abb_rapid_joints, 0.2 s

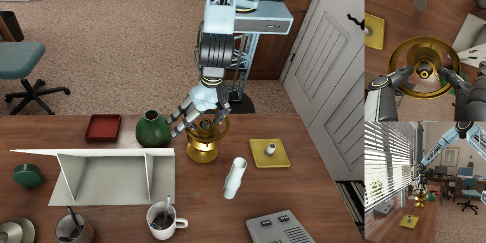R joints 26 40 15 99 -14 42 66, 723 -179 171, 0 0 -100, 34 -94 0, 58, tips 0 -42 176, 30 124 157, 0 40 178, -30 122 159. Torso joints 509. Camera 1240 -246 754, -66 -2 -75, -4 100 1
MoveAbsJ [25.8,39.9,14.7,99.5,-14.2,42.4,66.4], vmax, fine, tool0;
g_MoveTo 58.5;
Set_thumb [0.0,-41.7,175.6];
Set_index [30.3,124.3,157.2];
Set_middle [0.0,40.0,177.9];
Set_ring [-30.3,122.5,159.0];
Set_torso [508.8];

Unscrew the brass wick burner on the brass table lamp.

MoveAbsJ [20.1,39.2,7.1,99.7,-7.3,41.1,88.1], vmax, fine, tool0;
g_MoveTo 59.0;
Set_thumb [0.0,-41.4,175.6];
Set_index [30.3,124.6,156.9];
Set_middle [0.0,40.0,177.6];
Set_ring [-30.3,125.4,156.2];
